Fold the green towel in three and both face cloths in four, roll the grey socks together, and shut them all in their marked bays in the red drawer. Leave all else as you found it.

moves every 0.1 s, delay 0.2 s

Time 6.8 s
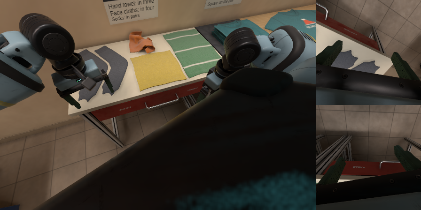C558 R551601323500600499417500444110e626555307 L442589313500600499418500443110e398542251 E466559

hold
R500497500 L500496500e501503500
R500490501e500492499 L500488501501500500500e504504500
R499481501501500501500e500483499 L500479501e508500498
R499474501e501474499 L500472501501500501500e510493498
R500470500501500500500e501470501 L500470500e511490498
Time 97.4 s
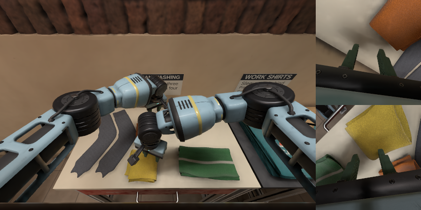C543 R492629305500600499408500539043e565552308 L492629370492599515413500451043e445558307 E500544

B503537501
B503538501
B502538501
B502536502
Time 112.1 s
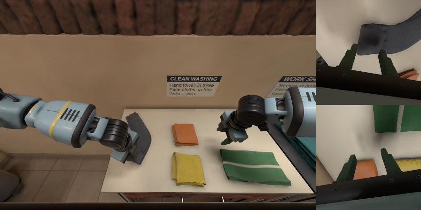C543 R571620325500599517500517401055e629535275 L470632312508598517542481589048e397545299 E500544

hold
hold
hold
L499512501
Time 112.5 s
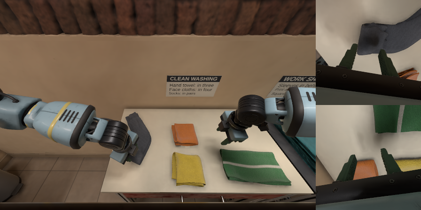C543 R571620325500599516500516401055e628535275 L470632312508598517542481589048e396545298 E500544

L498523503500499499500
L499525502
L500520501e505510502
L500518500
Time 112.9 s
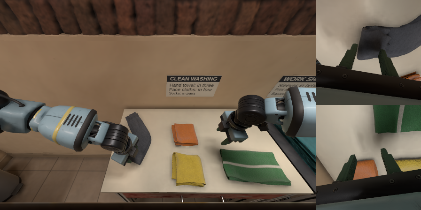C543 R571620325500599516500516401055e629535275 L469640312508598517541481589048e397550298 E500544

L500517501500500500488
L501512502
L503507506501500500480
L504507509
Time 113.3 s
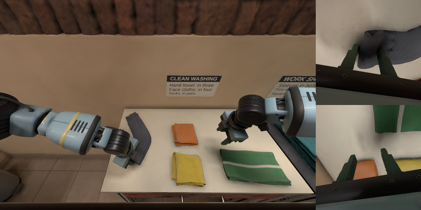C543 R571620325500599517500517401055e629535275 L469645312508598517542482589037e398553299 E500544

L504507509500500500490
R500500501 L503507508500500499490
L502508505499500500493
L502509506499500500493
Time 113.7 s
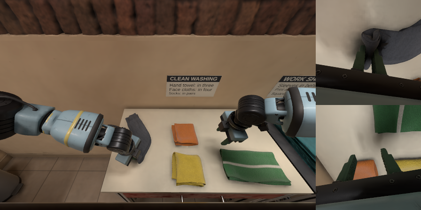C543 R571620325500599516500516401055e628535275 L471645315508598518542480589015e400553300 E500544

L501509505499500500495
L500509504499500500495
hold
hold
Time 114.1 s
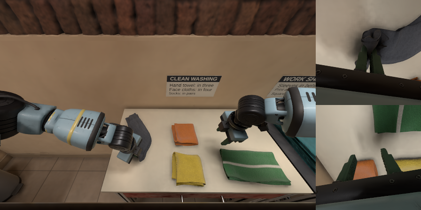C543 R571620325500599516500516401055e628535275 L472645317509598518542480589008e401553301 E500544

hold
L499503488494500503500
L499497474489500505500
L501496461489500505500
L502496454491500504500e508499503
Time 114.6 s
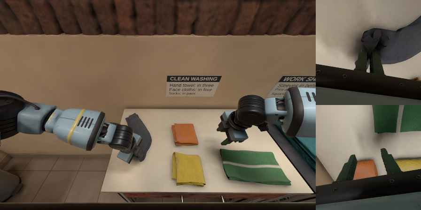C543 R571620325500599516500516401055e629535275 L472645316507598516542483589008e401552301 E500544

L503492457490498505500e511497505
L504486468487496506500e512494505
L506479490483491506500
L508475511481486506500
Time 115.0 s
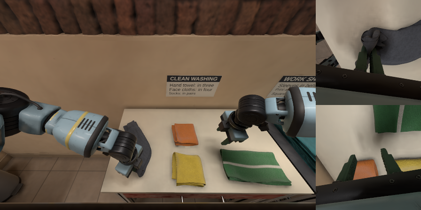C543 R571620325500599517500517401055e629535275 L473641297500600499540501592008e406551302 E500544

L510477522480482505500
L510482527480480504500
L506492529479480503500
L501501530479480501500
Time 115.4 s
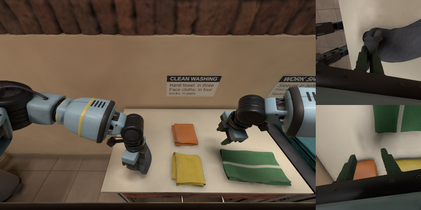C543 R571620325500599517500517401055e628535275 L477632301496596471518529594008e410549304 E500544

L497509529480481500500
L495515528481483499500
L495520521482486499500
L497521516485489499512
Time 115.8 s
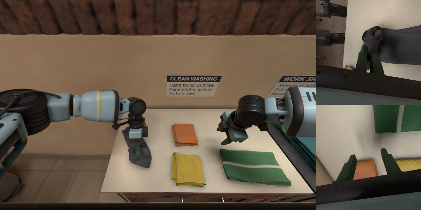C543 R571620325501599517500517401055e628535275 L477632313505584446495554584008e414556304 E500544

L498513511491494499500
L498504508497498500523
L498500507
L498500506
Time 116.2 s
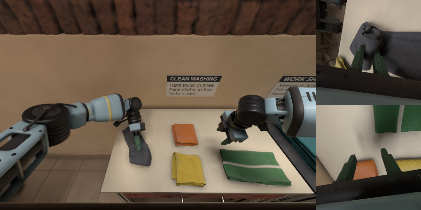C543 R571620325501599517500517401055e628535275 L475639320517570431484571568027e423568304 E500544

L499500504501500500500
hold
hold
hold
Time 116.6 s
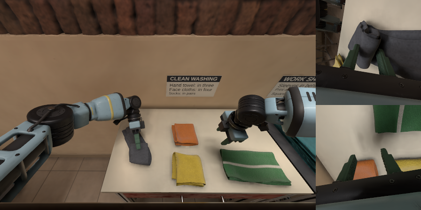C543 R571620325500599517500517401055e629535275 L475639322516570431484571569040e424568304 E500544

L499491502510500503500e484480503
L499481504519500505500e471464503
L498477503524500506503e468459501
L500481497526500506500e472461498
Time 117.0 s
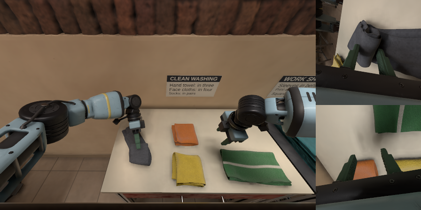C543 R571620325500599517500517401055e629535275 L474635323513580442482560578040e418560305 E500544

L502484492528500506504
L504491484529500507500
L505499475529500507504
L506501469530500507500
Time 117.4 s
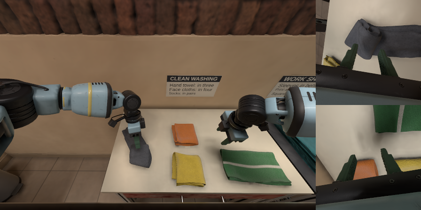C543 R571620325500599517500517401055e629535275 L475628320504598479477521595046e408544304 E500544

L507501467531500507500
L507500473526500505500
L504499487514500502500
hold
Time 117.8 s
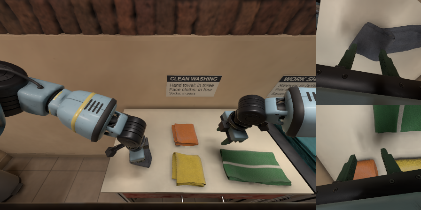C543 R571620325500599516500516401055e628535275 L478629307494597522478477595050e415536306 E500544

hold
hold
hold
L504513501e506507502
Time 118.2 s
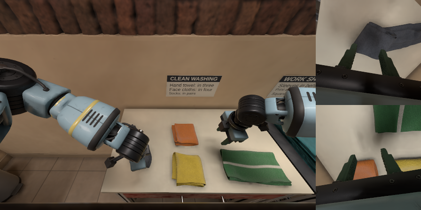C543 R571620325500599516500516401055e629535275 L478628307494596525478474594050e417537306 E500544

L506526502e511517504
L505529501e509520503
L502525500500500499500e505518501
L500523500
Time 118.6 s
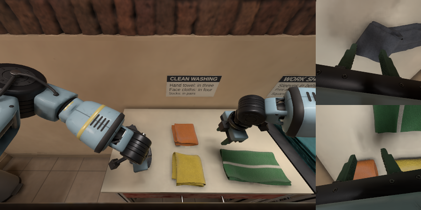C543 R571620325500599516500516401055e628535275 L480636307494597525478474594050e419540306 E500544

L500523500499500500488
L500514502
L499507507501500500490
L497507513502500500490
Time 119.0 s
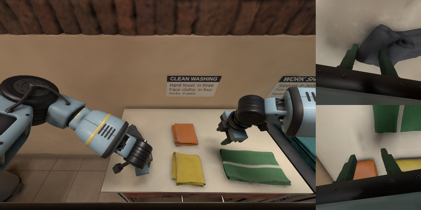C543 R571620325500599517500517401055e628535276 L480645307494597523478476595039e421548308 E500544

L497507516503500500490
L497507514502499500490
L496508517503499500490
L497508513503500500490
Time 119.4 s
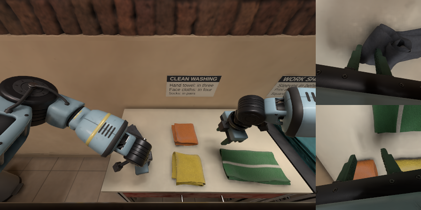C543 R571620325500599517500517401055e628535276 L480645309495597523478477595021e420548307 E500544

L497508515503500501490
L497508507501500501494
L497508504500499500494
hold
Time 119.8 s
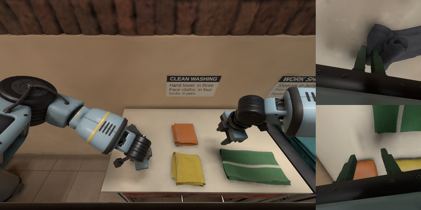C543 R571620325500599516500516401055e628535275 L479645313495597525479474594009e420548307 E500544

hold
hold
L497508501499500501500
hold
hold
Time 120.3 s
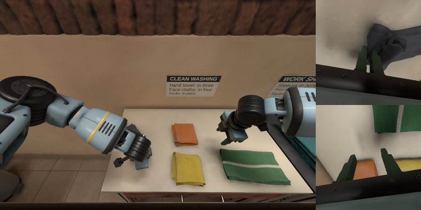C543 R571620325500599516500516401055e628535275 L479645313495596526478474594008e420548307 E500544

hold
L502502489491500499500
L507496476484500497500
L513496466485500497500e503499501
L517496460488500497500e510502502
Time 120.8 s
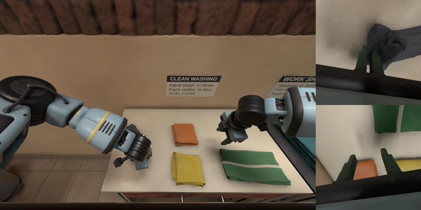C543 R571620325500599516500516401055e628535275 L480644309496598518478481596007e419548307 E500544

L517492461488499498500
L513486470486498497500
L506478490485497496500
L499473508484495495500
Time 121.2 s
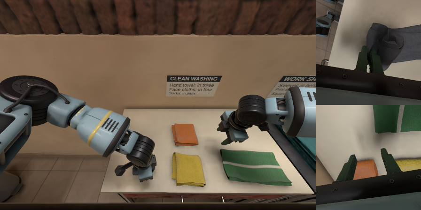C543 R571620325500599517500517401055e628535275 L487641294500600500476500597007e421548307 E500544

L496473520483492495500
L494478525483491494500
L492485529484491494500
L489493530484491494500
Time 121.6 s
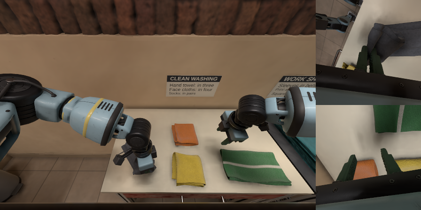C543 R571620325500599517500517401055e629535275 L487630298508597477469525592007e411546304 E500544

L486501530484491493500
L485507529485491493500
L485511527486492493500e497521496
L487514524486493493500e502522497
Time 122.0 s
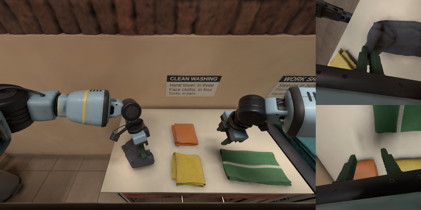C543 R571620325500599517500517401055e629535275 L481628311522587457461549578007e405554302 E500544

L490517519487494492500e507525498
L492519513488495493507
L495512509493497496500
L497504504497499499515
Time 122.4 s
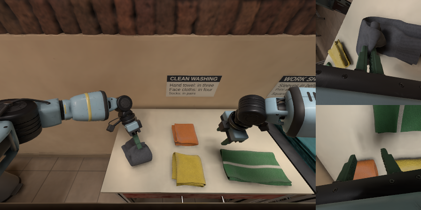C543 R571620325500599517500517401055e629535275 L476634320537574443460567562007e407564301 E500544

L497499504
L497499504501500500514
L498499504
L498499504
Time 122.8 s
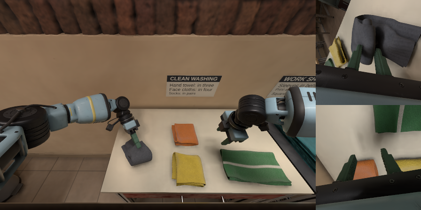C543 R571620325500599517500517401055e629535275 L474636322539570441461571558028e408566301 E500544

hold
hold
hold
hold
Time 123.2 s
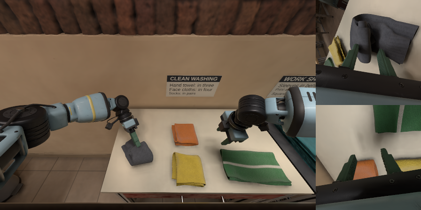C543 R571620325500599516500517401055e629535275 L474636323539571441461571559042e408565301 E500544

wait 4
L498487502510499507500
L496475504521499515503
L499473500527500519500
L504482491528500520507e497449503
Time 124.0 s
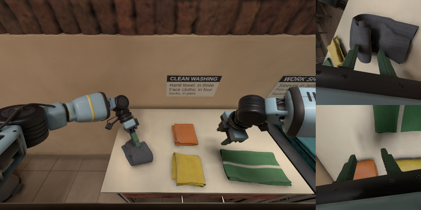C543 R571620325500599516500516401055e629535274 L473634323537575445458566562042e406562300 E500544

L511489482529500519500
L517497473529501519512
L520501467529501520500e544478513
L521501466530500520500e560490514
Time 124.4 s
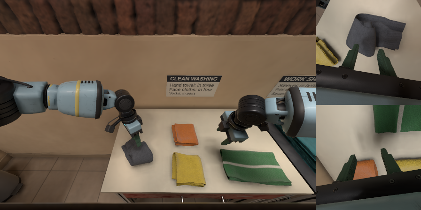C543 R571620325500599516500516401055e629535275 L475625321511598482445521581044e404541302 E500544

L517499474524499514500
L509499488512499506500
hold
L499501501500500500500
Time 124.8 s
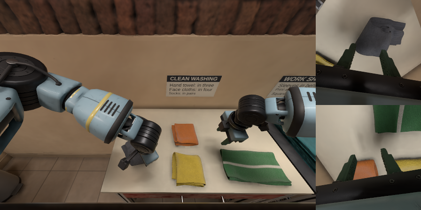C543 R570620325500599517500517401055e628535275 L483625308484596523447472580054e426534307 E500544

hold
hold
L498511507
L496522513
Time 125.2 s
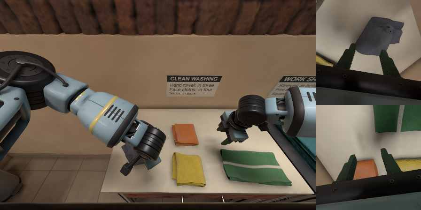C543 R571620325501599516500516401055e629535275 L484625307483595526447469579054e429534307 E500544

L496525510
L499522504
L501521500
L501521499
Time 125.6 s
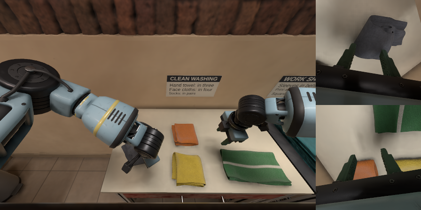C543 R571620325500599516500516401055e629535275 L483634311483595525447469579054e429541308 E500544

L500521500
L499520501500500500490e506511500
L498513503500500500490
L496507505500500500490
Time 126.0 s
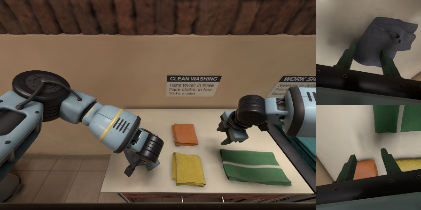C543 R571620325500599517500517401055e629535275 L483642311483595525447469579054e430546308 E500544

L494508508500500501490
L492509510501499501490
L493508509501499501490
L492509510500500500490
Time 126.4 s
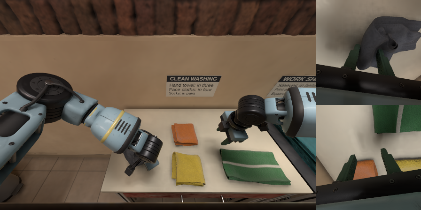C543 R571620325500599517500517401055e628535275 L483644312483595525447470580036e430547309 E500544

L494510508499500500490
L493511507499500500490
L495512504499500500490
L496511503499500499490
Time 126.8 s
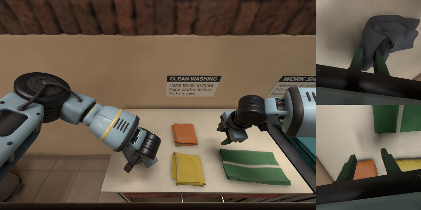C543 R571620325500599517500517401055e628535276 L481644315482595526447468579020e429546309 E500544

L497512502499500499492
L497512502499499499492
L496512502498499500493
L496512502498500500493
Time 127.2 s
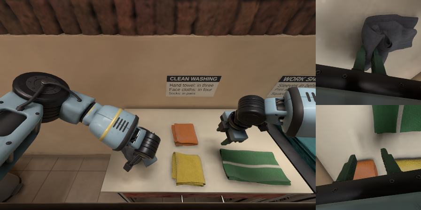C543 R571620325500599516500516401055e628535276 L480644316482595527448468579013e428546309 E500544

L496512501499500499494
hold
hold
hold
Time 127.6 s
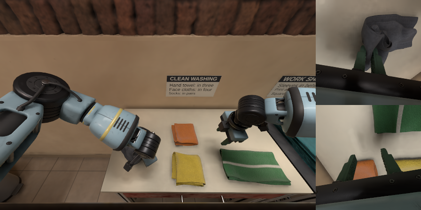C543 R571620325500599517500517401055e628535275 L480644316482595527448468579013e428546309 E500544

hold
L504506492491499495500
L511501482485499491500
L520501471485500491500
L528502463489500493500e509508500
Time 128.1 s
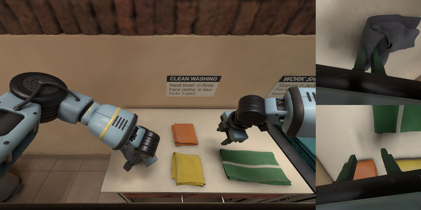C543 R571620325500599516500516401055e629535275 L483643312488598518445478581012e426546308 E500544

L531502459492500494500e518510501
L531502460492500495500e518511501
L527497464490500494500
L522490471489500493500
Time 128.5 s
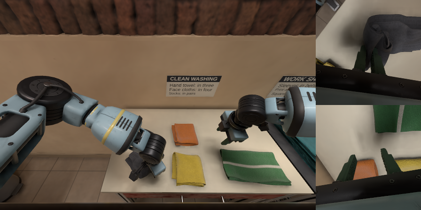C543 R571620325500599517500517401055e628535275 L493642299495600507444491582012e429548308 E500544

L510480487487500491500
L498472504485500490500
L490471516484499489500
L486477521484499489500
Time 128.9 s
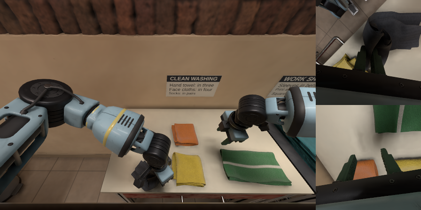C543 R571620325500599517500517401055e628535275 L500636290506599491444511582012e430550308 E500544

L482485524485499490500
L479493525485499490500
L477502525486499490500
L477508524487500491500
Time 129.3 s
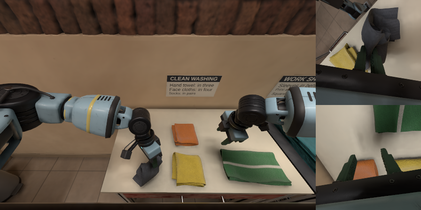C543 R571620325500599517500517401055e629535275 L492627301523591467447541575011e408553303 E500544

L478511522488500491500
L480513520488500491500e494519493
L484517517487499492500
L489519513488500492510
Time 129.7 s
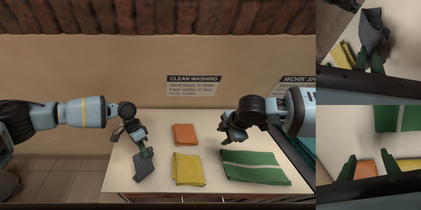C543 R571620325500599517500517401055e629535275 L483630310534581453453558566011e402560300 E500544

L494513507493500495504
L496504505498500498520
L498499504
L498499503500500500525
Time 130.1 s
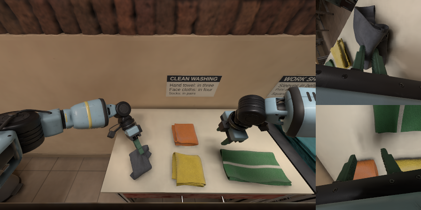C543 R571620325500599516500516401055e629535275 L479636314541571442458571557016e404568298 E500544

L498499504
L497499504
hold
hold
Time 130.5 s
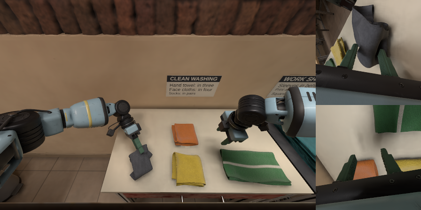C543 R571620325500599517500517401055e629535275 L478636316541570442459571557046e404568298 E500544

L500500500
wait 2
L498485502512500508500
L495469504523501516500
L489465502527504517500e484446502
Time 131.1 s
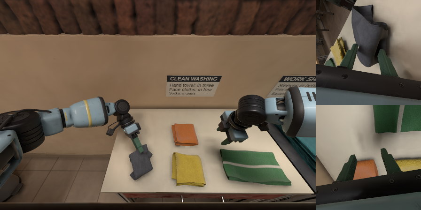C543 R571620325500599516500516401055e629535275 L477635317540572444457569558046e404568298 E500544

L482475497526507515500e485455498
L475484493523512510500e481467492
R500499500 L469492489520516507500e477478487
L466496486518518506500e475483484
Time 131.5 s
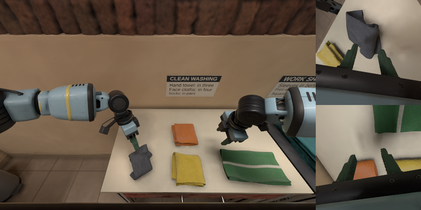C543 R571620325500599516500516401055e628535275 L470622316516596478453526584046e395545298 E500544

L467497486518518506500
R500499500501500500500 L468496486518518506500
L468496486518518507500
L468495487518518507500
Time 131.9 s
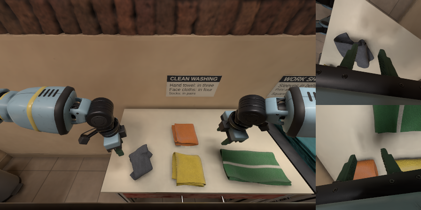C543 R571620325500599517500517401055e629535275 L458620311505600500474501596046e386540292 E500544

L471495488517517506500
L483497492511510503500
R500500500 L494499497
hold
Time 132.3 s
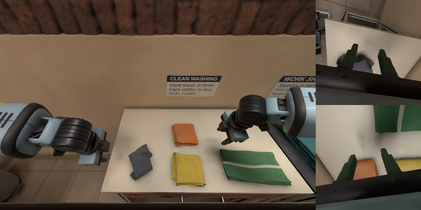C543 R571619325500598517500517402055e629535274 L445618305500597525500475597046e375538281 E500544

hold
hold
B498498500
B496494500
